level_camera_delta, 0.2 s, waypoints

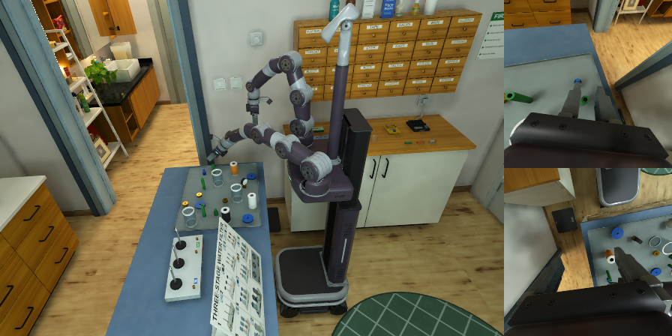R -32 811 1556, 0 100 0, 2 0 -100, 94. L -306 983 1478, -65 72 26, 38 0 93, 28. Base. Camera 1111, -4 59 81, 100 6 0

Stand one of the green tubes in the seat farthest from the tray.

R500500499 L500506500501497503500 B500500500
